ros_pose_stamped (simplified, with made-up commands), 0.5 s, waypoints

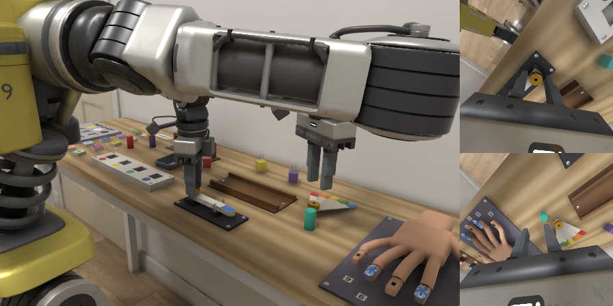R 340 -356 118, 0 0 -100, 51 86 0, 30. L 291 -85 48, 0 0 -100, 91 41 0, 35. Base. Camera -247 -576 377, 76 56 -33, 59 -81 1
right_pose: {position: {x: 0.3396, y: -0.3555, z: 0.1181}, orientation: {x: 0.267, y: 0.964, z: -0.002, w: 0.000}}
right_gripper: {position: 0.0303}
left_pose: {position: {x: 0.2910, y: -0.0850, z: 0.0478}, orientation: {x: -0.545, y: -0.838, z: 0.000, w: 0.002}}
left_gripper: {position: 0.0346}
base: {forward: 0.0000, left: 0.0000, turn_left: 0.000}

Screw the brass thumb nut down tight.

left_pose: {position: {x: 0.2902, y: -0.0855, z: 0.0478}, orientation: {x: 0.017, y: -1.000, z: 0.000, w: 0.000}}
